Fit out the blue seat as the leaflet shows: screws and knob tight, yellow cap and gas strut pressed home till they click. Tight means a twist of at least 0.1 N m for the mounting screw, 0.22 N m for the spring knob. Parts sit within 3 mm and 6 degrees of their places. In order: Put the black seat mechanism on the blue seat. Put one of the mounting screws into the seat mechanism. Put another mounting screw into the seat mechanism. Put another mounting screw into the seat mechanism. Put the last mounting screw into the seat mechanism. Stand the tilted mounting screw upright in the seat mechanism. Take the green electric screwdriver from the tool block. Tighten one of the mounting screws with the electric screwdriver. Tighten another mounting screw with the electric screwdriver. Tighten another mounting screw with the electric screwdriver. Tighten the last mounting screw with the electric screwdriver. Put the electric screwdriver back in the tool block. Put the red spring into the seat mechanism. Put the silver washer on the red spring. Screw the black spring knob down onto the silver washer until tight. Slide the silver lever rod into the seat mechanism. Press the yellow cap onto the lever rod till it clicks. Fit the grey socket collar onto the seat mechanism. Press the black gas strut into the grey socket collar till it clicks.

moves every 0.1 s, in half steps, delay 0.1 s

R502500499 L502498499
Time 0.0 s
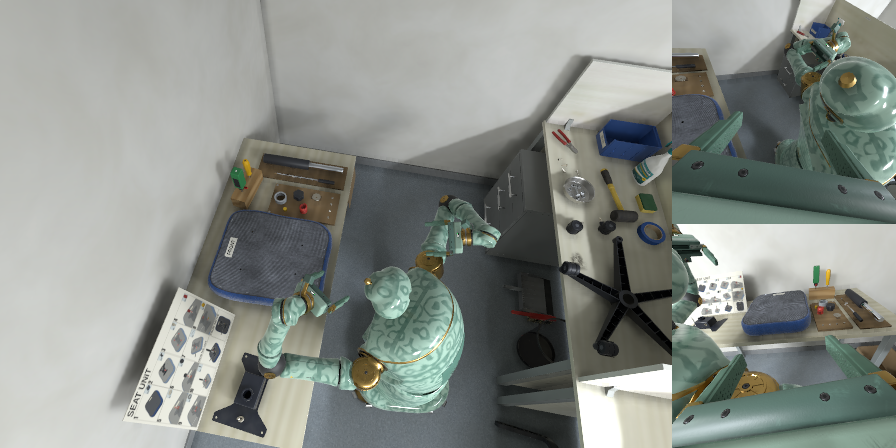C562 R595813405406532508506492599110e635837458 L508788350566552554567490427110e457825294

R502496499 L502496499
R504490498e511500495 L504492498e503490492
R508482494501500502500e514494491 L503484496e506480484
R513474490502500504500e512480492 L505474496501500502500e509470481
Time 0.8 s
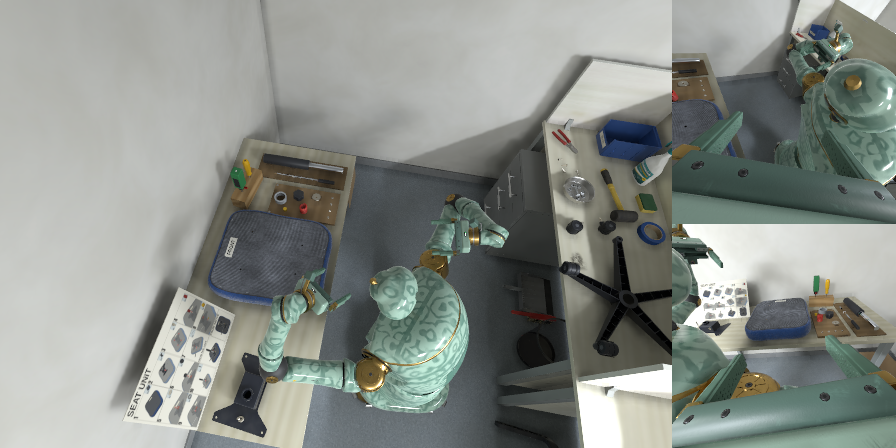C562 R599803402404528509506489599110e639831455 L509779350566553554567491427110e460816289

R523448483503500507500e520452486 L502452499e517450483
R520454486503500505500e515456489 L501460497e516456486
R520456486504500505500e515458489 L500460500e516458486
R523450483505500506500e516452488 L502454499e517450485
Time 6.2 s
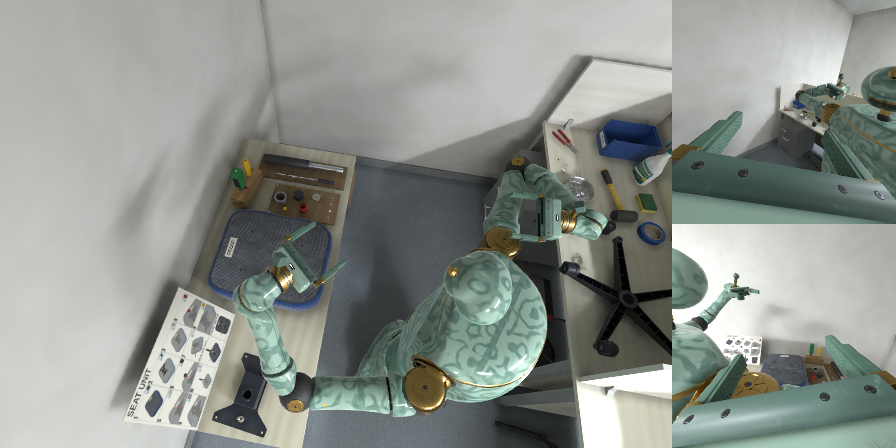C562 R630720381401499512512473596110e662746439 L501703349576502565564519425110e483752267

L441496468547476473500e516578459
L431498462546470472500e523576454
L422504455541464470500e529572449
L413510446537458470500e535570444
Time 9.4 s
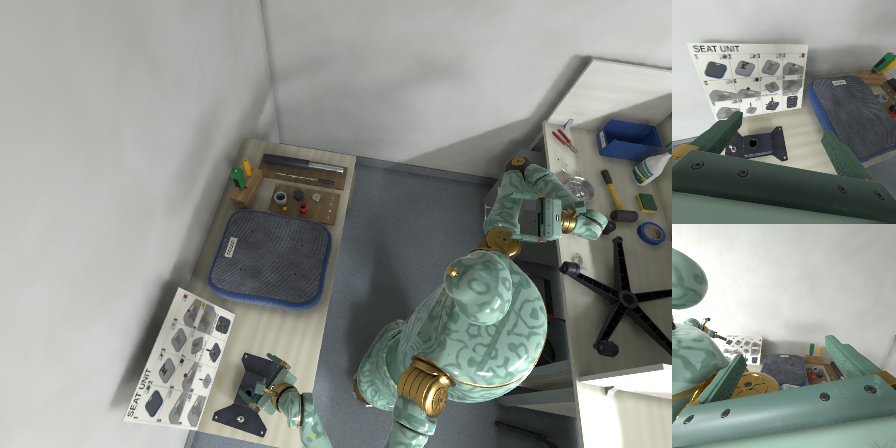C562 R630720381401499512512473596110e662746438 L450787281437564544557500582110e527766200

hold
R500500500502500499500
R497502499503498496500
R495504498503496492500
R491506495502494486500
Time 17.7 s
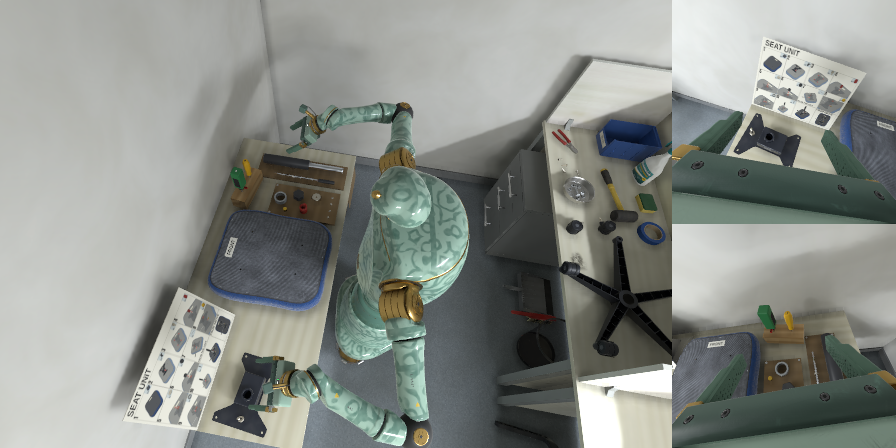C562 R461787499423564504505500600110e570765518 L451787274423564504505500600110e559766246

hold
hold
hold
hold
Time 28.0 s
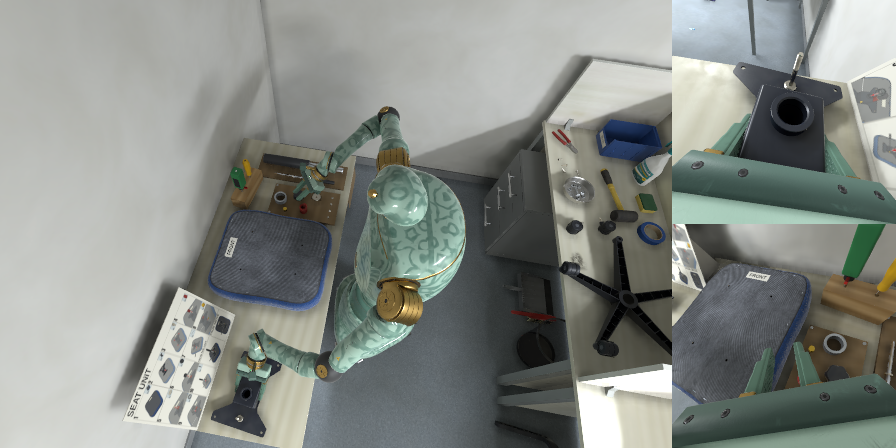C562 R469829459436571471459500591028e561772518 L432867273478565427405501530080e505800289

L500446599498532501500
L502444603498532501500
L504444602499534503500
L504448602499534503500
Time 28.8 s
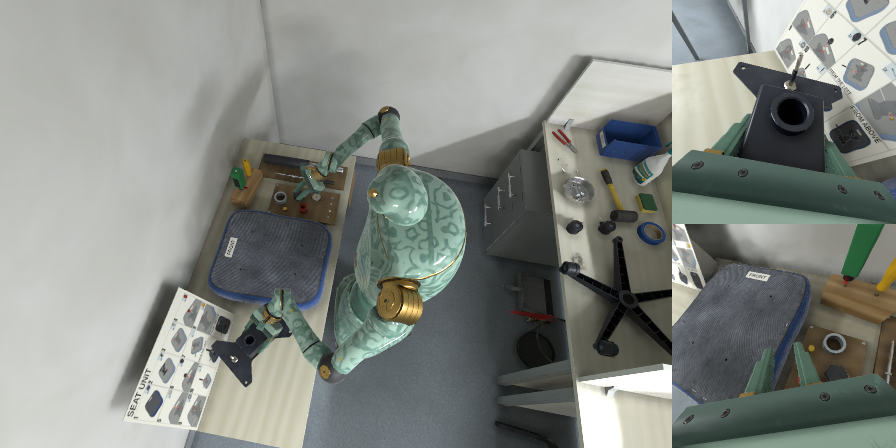C562 R470829460435571471459500591028e561772518 L435848320443565449434501575080e507802289

L507476614501534502500
L509484613500532500500
L510488615500532500500
L510490615501534502500
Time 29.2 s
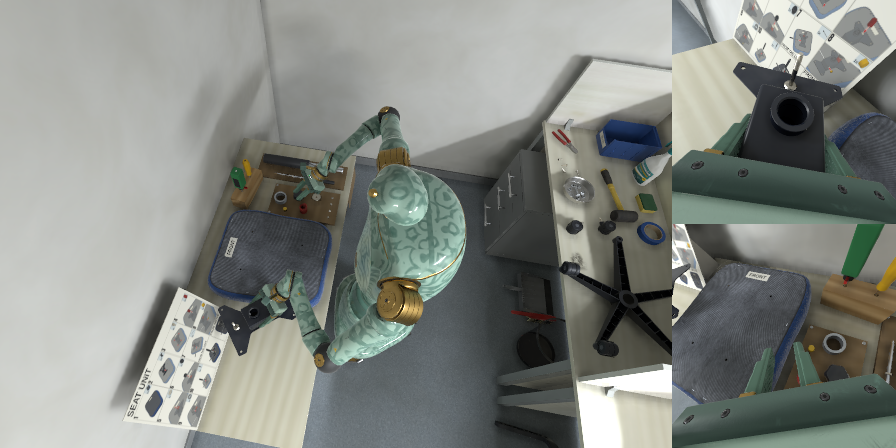C562 R470829460435571471459500591028e561772518 L436846342434565462452502588080e504803295

L511492614501534502500
L511492614501534502500
L511492614501534502500e473490550
L514492615500534500500
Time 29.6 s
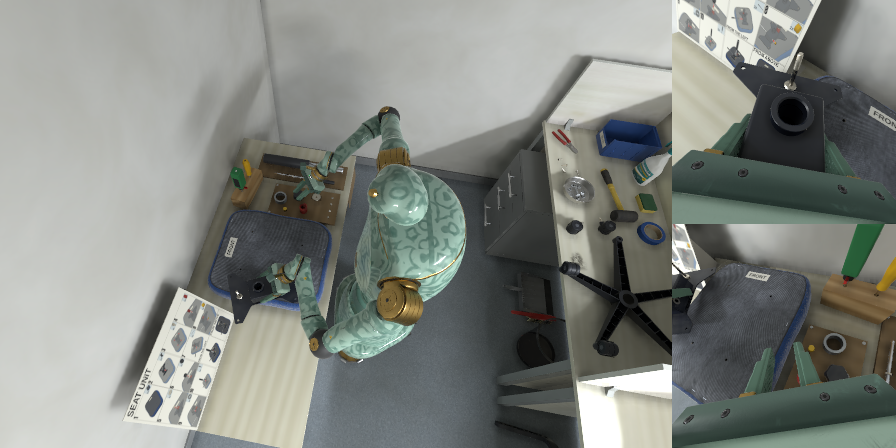C562 R470829460435571471459500591028e561772518 L438846366426564481476501597080e500804306

L513492613502534499500
L515492617503534501500
L516490614501534502500
L516494610501532502500
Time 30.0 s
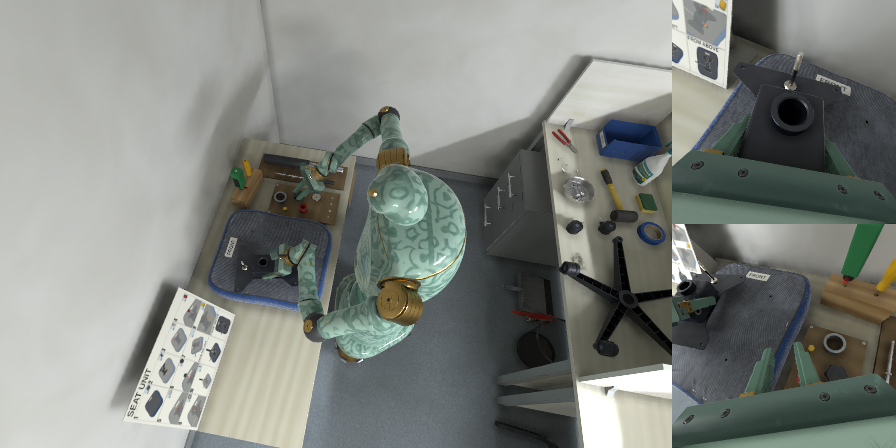C562 R470829460435571471459500591028e561772518 L440847391424564500501502600080e495801318

L511514576503522501500
L509534542502514499500
L504524514
L504502505
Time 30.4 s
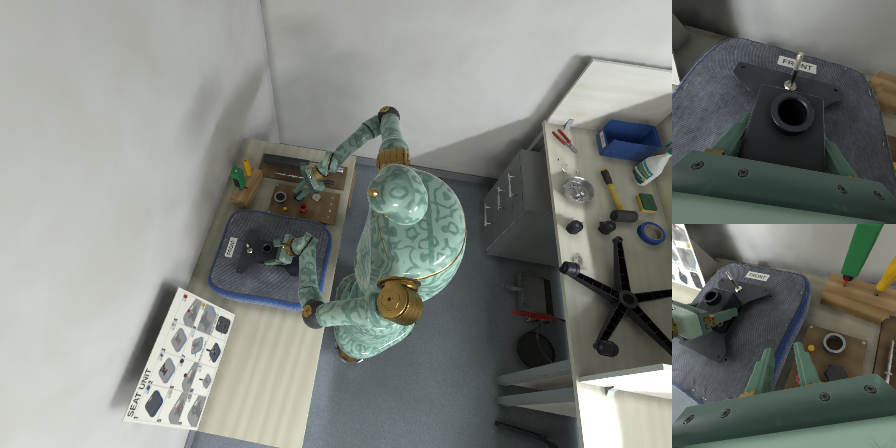C562 R470829460435571471459500591028e561772518 L441852405425565512516502599080e493800328

L504490500501500502500
hold
L503494501
L503502505501500502500
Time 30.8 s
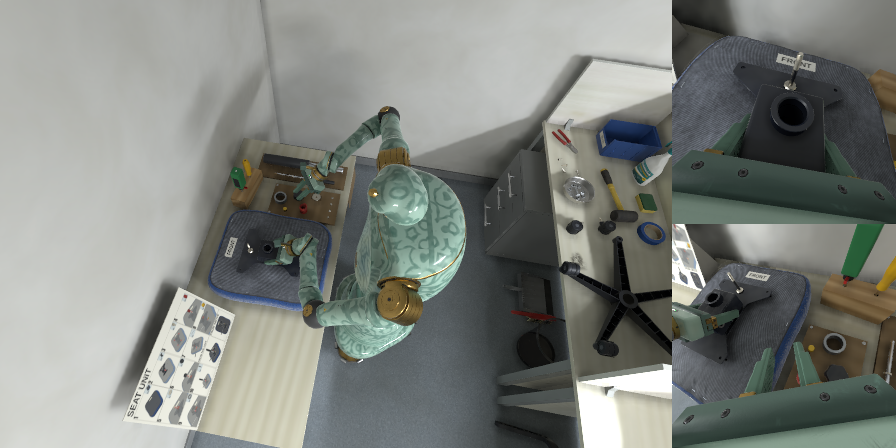C562 R470829460435571471459500591028e561772518 L442852405425565512517501599080e494800329

L502506510502502504500
L503506507
L504504503
L504500500500500500500
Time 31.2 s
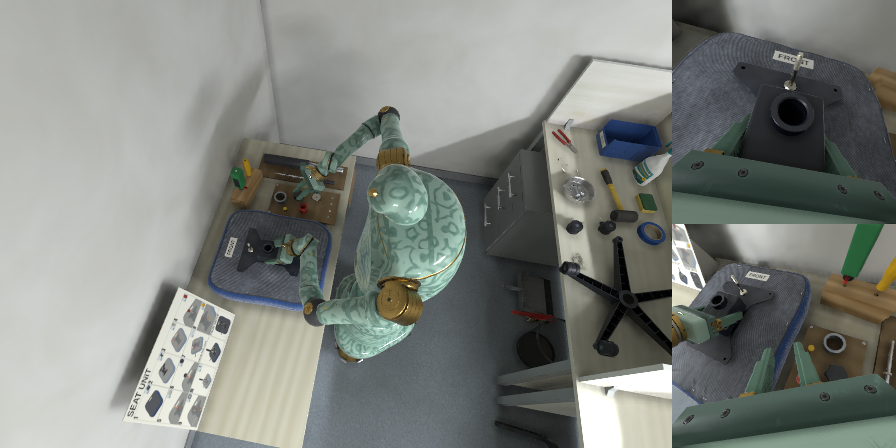C562 R470829460435571471459500591028e561772518 L441855407424564513517501598080e494801330

hold
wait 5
L504492498
hold
hold
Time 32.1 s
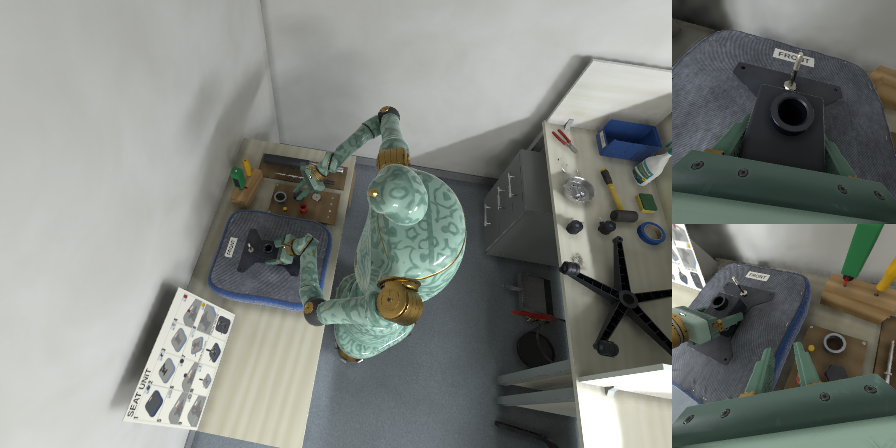C562 R470829460435571471459500591028e561772518 L442855407424564513517501598080e495801330

hold
R533528500502504490500 L502498499500500500530
R566560500504510480500 L504494498
R577570499505512478500 L516474497
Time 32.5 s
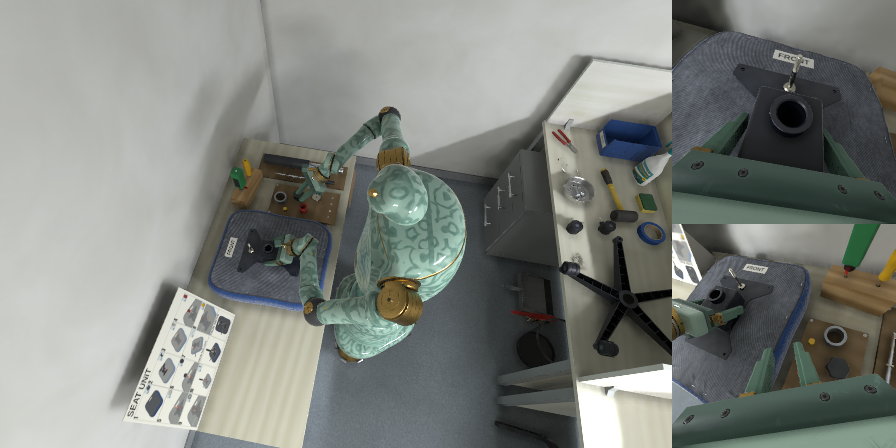C562 R476835460440575474462501593028e564773517 L442855407424564513517501598110e494801330

R577570499507514477500 L526454494e496496482
R577570499507514477500 L530442493
R577568499507514477500e538536478 L527442487
R576568502508514479500e539536475 L521448464500508500500
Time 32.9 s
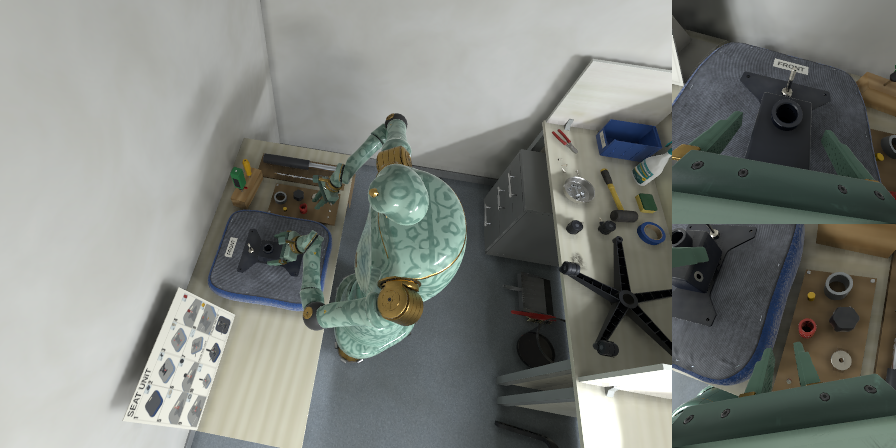C562 R491849460450585482471503596028e569778515 L447844406424564513518501598110e494800327

R573568501508512479500e538534473 L514456436497516499462
R564570499507512481500 L510470418496524497500
R549566497505510487500 L511484415498530496500
R526542499503504492500 L512490413498530496500
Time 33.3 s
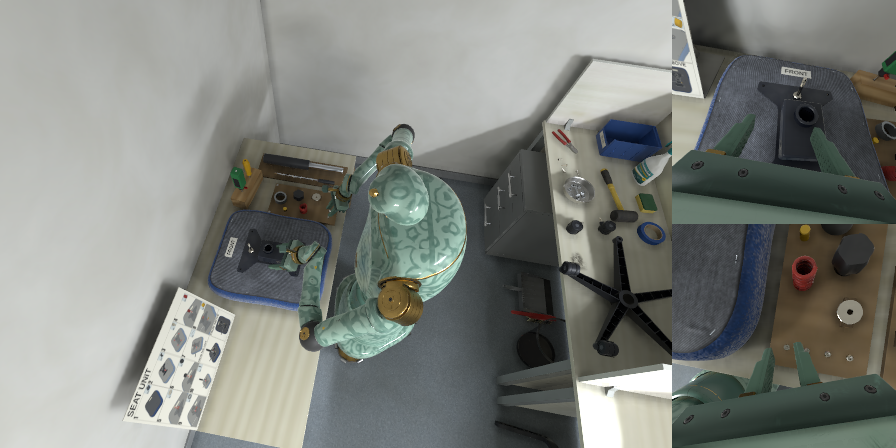C562 R506864460461592491480501598028e578786509 L450836392427565523531502595072e492796310

R509514500 L513492405499528498500
L513492405499528498500
L513492405500528500500
L512492404500528500500
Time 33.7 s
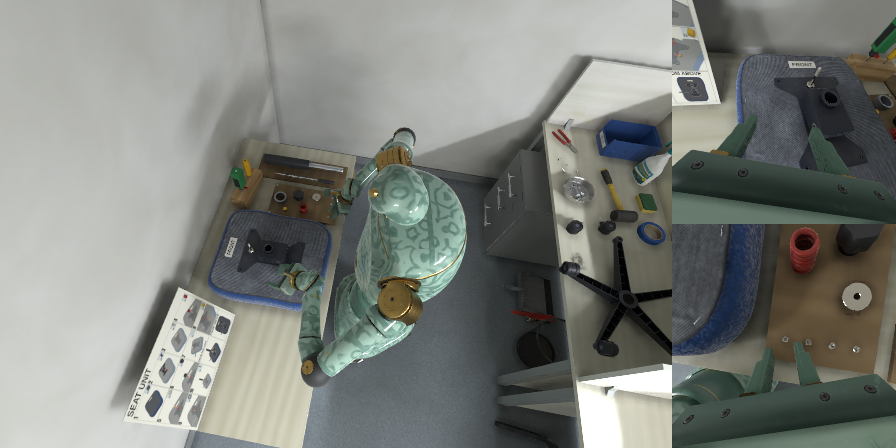C562 R508868459463593492481501598028e580788506 L453834372435566537551502586072e495784284

L513492405500530500500
L514492407501528502500
L512492408501526502500
L512492408501526502500
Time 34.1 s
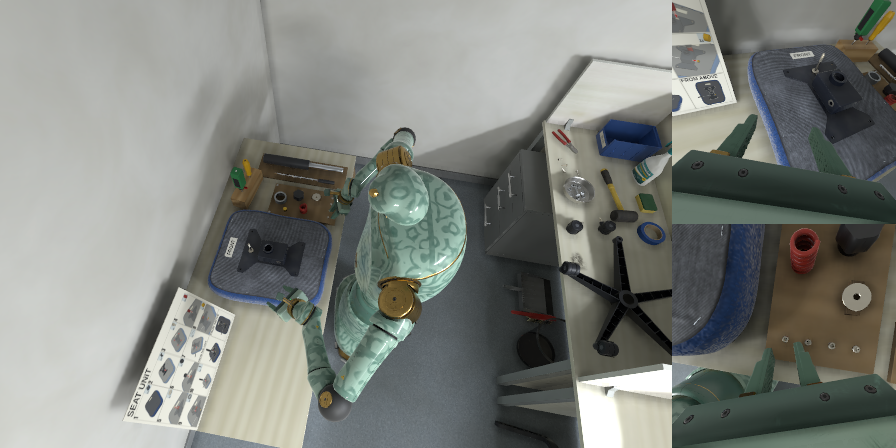C562 R508868460463593492481501598028e579788506 L456833351444565550568502574072e508770262

L512494413503522501500
L508496446503512501500
hold
hold
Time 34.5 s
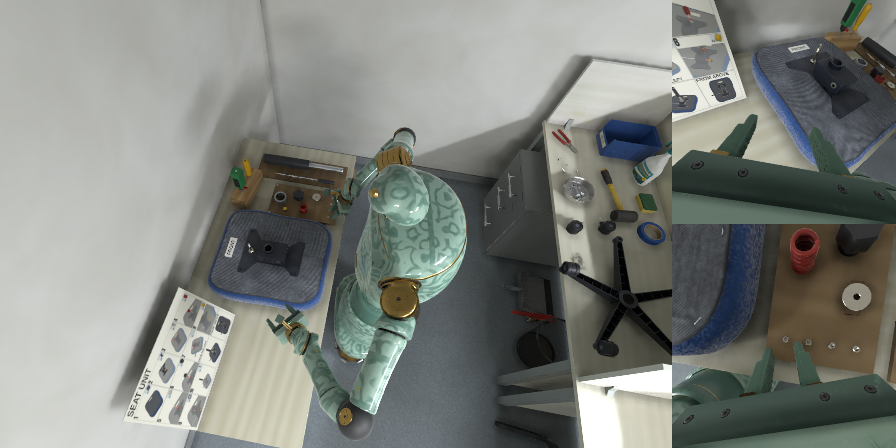C562 R508868459463593492481501598028e579788506 L458832336450564558577502564072e520759252

hold
hold
hold
R488514499
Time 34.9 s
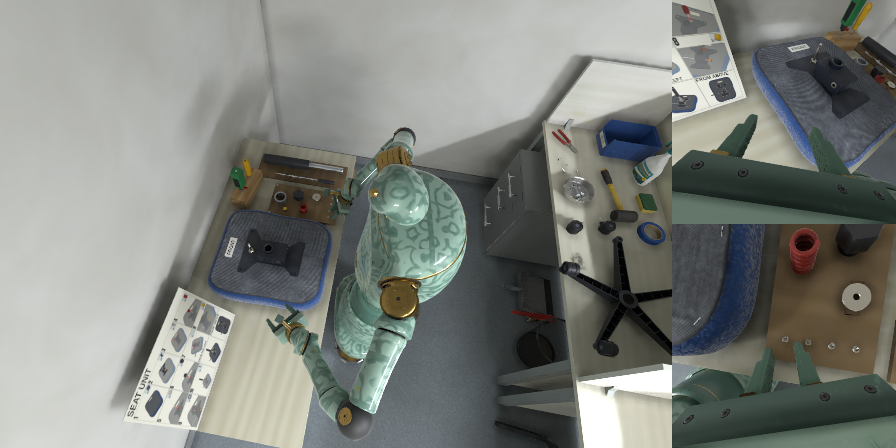C562 R508868460463593492481501598028e579788506 L458832337450564558577501564072e520759252

R478528499
R475526498501502502500
R481516498
R490512498500500500500
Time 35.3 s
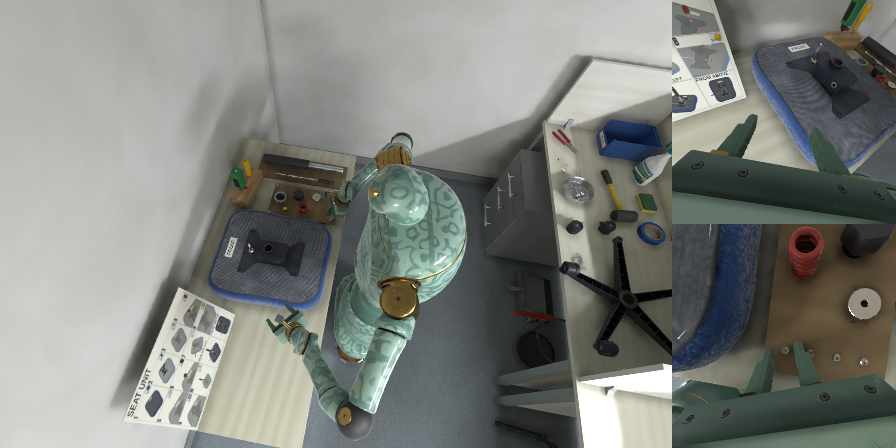C562 R503873459462592493482500598028e577794503 L458832337450564558577501564072e519759252

R498510501
hold
hold
R500500500
R500500500500500500472
